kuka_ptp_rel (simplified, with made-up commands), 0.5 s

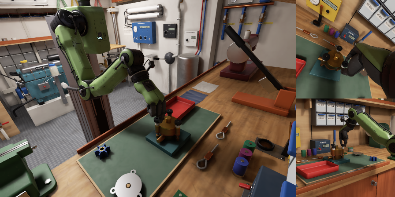R joints 28 17 101 -95 25, 587 -302 1031, 0 0 -100, 88 -48 0, 16, tips 15 28 124, 14 74 126, 6 43 74, -10 40 66. Torso joints 802. Camera 773 -699 1347, -41 77 -48, 90 44 -6

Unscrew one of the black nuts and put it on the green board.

PTP_REL {A1 0.67, A2 1.29, A3 -2.44, A4 1.41, A5 1.60}
GRIP(12.4)
SET_thumb({thumb_x 0.3, thumb_y -1.1, thumb_z 0.5})
SET_index({index_x 0.7, index_y -0.6, index_z 0.1})
